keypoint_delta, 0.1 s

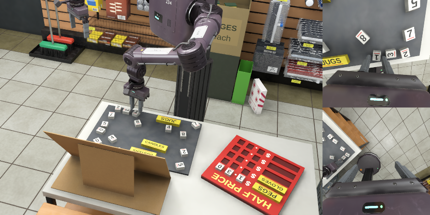R -336 754 1502, 0 100 0, -63 0 77, 110. L -66 1033 1299, 0 100 0, -86 0 51, 33. Base. Camera 1084, 3 62 78, 100 -5 0

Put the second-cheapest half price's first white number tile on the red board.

R500500500500500500500500500 L500505500 B500500500
